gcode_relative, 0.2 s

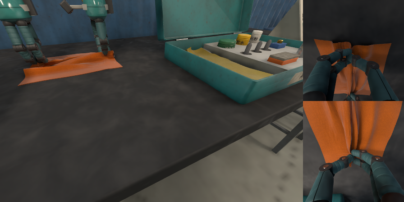R 638 -87 29, 1 1 -100, 100 -5 1, 0, tips 0 -7 141, 12 3 144, -12 4 145. L 647 93 28, -2 -1 -100, 100 -6 -2, 0, tips 0 -9 139, 12 -12 143, -12 -4 144. Base. Head -26 37. Camera 180 -38 151, 72 -35 -61, -43 -90 0

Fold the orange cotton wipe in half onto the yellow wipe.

T1 G91 G1 X0.1 Y-0.1 Z0.4
T2 G91 G1 X-1.1 Y0.0 Z2.0
T2 M100 (thumb) 0.0 2.7 1.6
T2 M100 (middle) 0.0 -2.1 1.0
